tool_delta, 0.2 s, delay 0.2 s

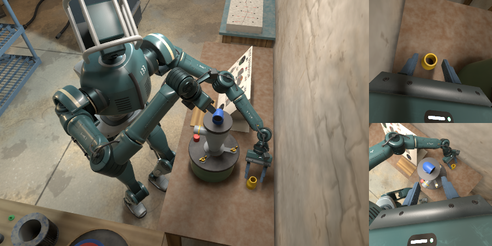R 66 685 620, 41 85 34, 63 0 -78, 54. L 305 1132 570, -20 74 -64, -96 0 29, 60. Base. Camera 1198, -1 78 62, 100 1 0

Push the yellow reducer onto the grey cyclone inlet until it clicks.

R500500500 L493500513500500500500 B500500500
